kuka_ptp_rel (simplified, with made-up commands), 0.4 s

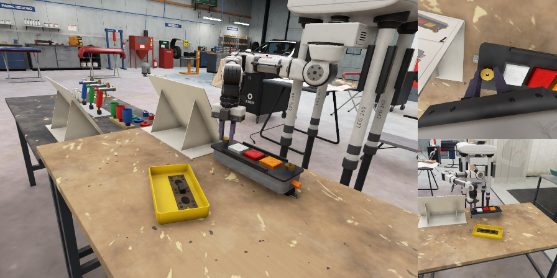R joints 82 91 -94 127 -91 86 -159, 604 -124 93, 0 0 -100, -40 92 0, 27. Torso joints 674. Base. Camera 1222 463 407, -63 -69 -36, -75 65 6

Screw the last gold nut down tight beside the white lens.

PTP_REL {A1 -0.06, A2 -0.82, A3 0.01, A4 0.00, A5 -0.82, A6 0.66, A7 43.88}
GRIP(17.4)
SET_torso({t1 2.4})
